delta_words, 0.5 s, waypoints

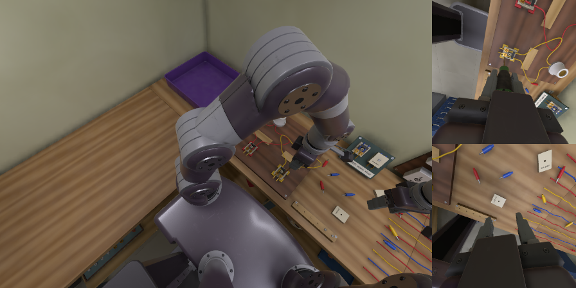R 517 577 94, 1 100 0, 99 -1 -17, 52. L 279 571 241, 0 100 0, 62 0 78, 30. Base. Camera 749, 0 88 48, 100 0 0

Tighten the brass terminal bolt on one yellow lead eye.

R right 0 L down 9 near 1 close 9 B500500500
